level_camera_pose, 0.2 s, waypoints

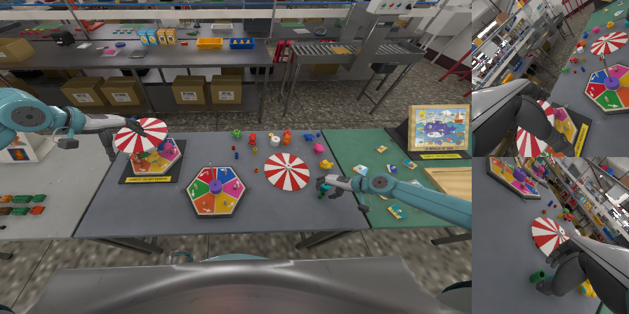R 390 639 298, 0 100 0, -64 0 77, 39, tips 15 20 125, 21 74 125, 4 74 125. L -345 377 337, 0 100 0, -47 0 -88, 96, tips 15 12 123, 21 -106 124, 4 -106 125. Base. Camera 699, 0 79 61, 100 0 0
R598660325500600500436500577039t500500500i500500500m500500500 L414594334500600500453500412096t500500500i500500500m500500500 B500500500

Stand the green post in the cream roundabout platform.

R598665324500600500436500577028t500507500i500496500m500495500
